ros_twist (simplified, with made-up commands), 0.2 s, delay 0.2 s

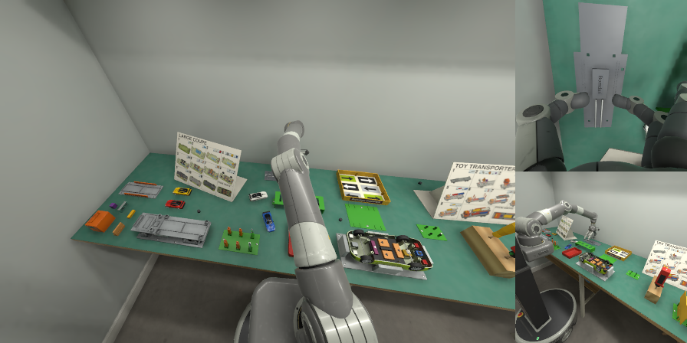R 790 33 60, -5 0 -100, -100 1 5, 36, tips 0 -31 158, 30 124 157, 0 28 160, -30 124 157. Base. Camera 22 163 812, 70 5 -71, 8 -100 0

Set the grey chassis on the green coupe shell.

twist: {linear: {x: 0.000, y: 0.000, z: 0.000}, angular: {x: 0.00, y: 0.00, z: 0.00}}
gripper: {position: 0.036}
thumb: {thumb_x: 0.000, thumb_y: 0.000, thumb_z: 0.000}
index: {index_x: 0.000, index_y: 0.000, index_z: 0.000}
middle: {middle_x: 0.000, middle_y: 0.000, middle_z: 0.000}
ring: {ring_x: 0.000, ring_y: 0.000, ring_z: 0.000}
cmd_vel: {linear: {x: 0.000, y: 0.000}, angular: {z: 0.00}}
